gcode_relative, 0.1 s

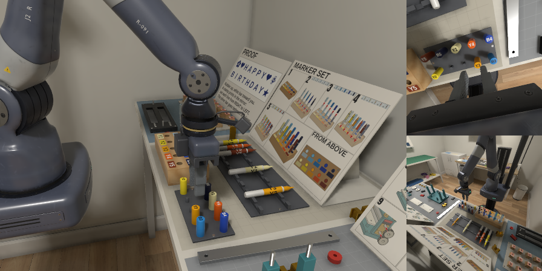R 395 -143 95, -2 1 -100, 0 -100 -1, 26. Base. Camera 247 -653 441, 27 87 -41, 96 -29 2

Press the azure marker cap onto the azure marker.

G91 G1 X-1.6 Y-11.5 Z-5.9
